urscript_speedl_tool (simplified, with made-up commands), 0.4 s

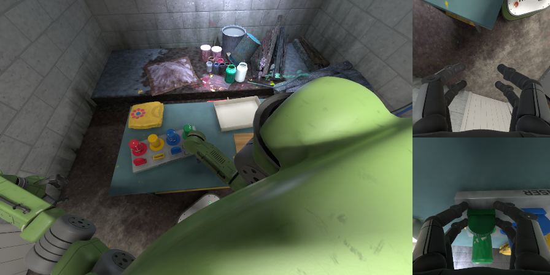R -73 738 348, -11 94 34, -94 0 -33, 44, tips 19 -30 146, 18 30 146, -18 32 147, -18 -32 147. L -628 634 85, 0 100 2, 39 2 -92, 57, tips 19 36 147, 18 -37 147, -18 -37 147, -18 36 147. Base. Head -37 60. Camera 792, 0 87 49, 100 0 0

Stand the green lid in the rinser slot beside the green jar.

right: speedl(in_tool([0.000, -0.001, -0.001, 0.00, 0.00, 0.00]), a=5)
right: rq_move(130)
right: set_thumb([0.000, -0.026, 0.001])
right: set_index([0.000, 0.027, 0.000])
right: set_middle([0.000, 0.027, 0.007])
right: set_ring([0.000, -0.025, 0.007])
left: speedl(in_tool([0.000, -0.001, 0.000, 0.00, 0.00, 0.00]), a=5)
left: rq_move(140)
left: set_thumb([0.000, 0.000, 0.000])
left: set_index([0.000, 0.000, 0.000])
left: set_middle([0.000, 0.000, 0.000])
left: set_ring([0.000, 0.000, 0.000])
set_base([0.000, 0.000, 0.000])
set_head([0.00, 0.00])
